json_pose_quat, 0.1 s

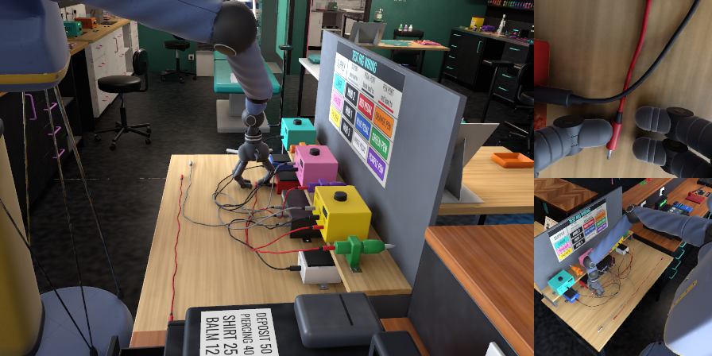R 753 -142 804, 5 0 -100, -99 13 -5, 19, tips 0 -21 158, 15 20 160, -15 20 160. Base. Camera 304 -1469 1501, 32 85 -43, 94 -33 5
{"arm": {"position": [0.753, -0.142, 0.804], "rotation": [0.019, -0.661, 0.750, -0.016], "gripper": 0.019, "thumb": [0.000, -0.021, 0.158], "index": [0.015, 0.020, 0.160], "middle": [-0.015, 0.020, 0.160]}, "base": [0.000, 0.000, 0.000]}

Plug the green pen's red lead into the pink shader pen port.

{"arm": {"position": [0.752, -0.147, 0.804], "rotation": [0.018, -0.661, 0.750, -0.015], "index": [0.015, 0.020, 0.161]}}
